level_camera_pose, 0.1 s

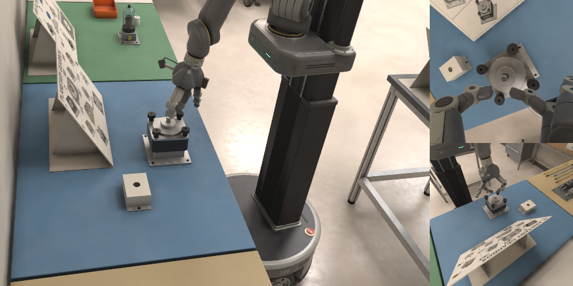R -18 889 1331, -22 96 -17, 32 24 92, 30, tips 0 -28 158, 30 123 159, 0 25 160, -30 125 157. Base. Camera 1044, 7 59 80, 99 -12 0
R495722583478596483532524592030t500500500i500500500m500500500r500500500 B500500500

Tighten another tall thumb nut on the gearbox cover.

R497722582482597485532520593030i500503498m500501500r500499501
